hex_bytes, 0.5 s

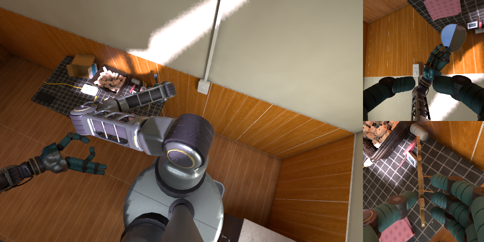R -224 1195 664, -44 82 35, 88 34 32, 28, tips 0 -29 231, 37 26 234, 0 27 235, -37 27 235. L -496 1014 260, 68 50 53, -60 -3 80, 30, tips 0 31 208, 37 -164 207, 0 -27 210, -37 -164 207. Camera 1362, 0 93 37, 100 0 0

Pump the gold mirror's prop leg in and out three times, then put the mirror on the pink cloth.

7F97FF9328207957BAEF680084E7FF80079980180079C80080079C800800800800800800800DA9800800800800800800800800800800800800
